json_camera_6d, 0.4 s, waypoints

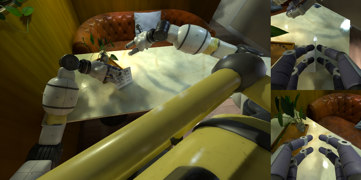R -41 -358 892, -60 -1 80, 62 -64 45, 23, tips 29 -24 235, 29 24 234, -29 24 234, -29 -24 234. L -111 -109 786, 71 10 70, 57 49 -65, 7, tips 29 14 235, 29 -18 235, -29 -18 235, -29 17 235. Camera 687, 0 -58 -81
{"right": {"position": [-0.041, -0.358, 0.892], "rotation": [-0.505, -0.771, -0.388, 0.623, -0.637, 0.454], "gripper": 0.023, "thumb": [0.029, -0.024, 0.235], "index": [0.029, 0.024, 0.234], "middle": [-0.029, 0.024, 0.234], "ring": [-0.029, -0.024, 0.234]}, "left": {"position": [-0.111, -0.109, 0.786], "rotation": [0.411, -0.864, -0.293, 0.572, 0.494, -0.655], "gripper": 0.007, "thumb": [0.029, 0.014, 0.235], "index": [0.029, -0.018, 0.235], "middle": [-0.029, -0.018, 0.235], "ring": [-0.029, 0.017, 0.235]}}

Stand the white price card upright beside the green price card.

{"right": {"position": [-0.040, -0.358, 0.892], "rotation": [-0.505, -0.771, -0.388, 0.623, -0.637, 0.454], "gripper": 0.023, "thumb": [0.029, -0.024, 0.234], "index": [0.029, 0.024, 0.234], "middle": [-0.029, 0.023, 0.234], "ring": [-0.029, -0.023, 0.234]}, "left": {"position": [-0.112, -0.109, 0.786], "rotation": [0.410, -0.863, -0.293, 0.572, 0.494, -0.654], "gripper": 0.000, "thumb": [0.029, 0.006, 0.235], "index": [0.029, -0.010, 0.235], "middle": [-0.029, -0.010, 0.235], "ring": [-0.029, 0.009, 0.235]}}
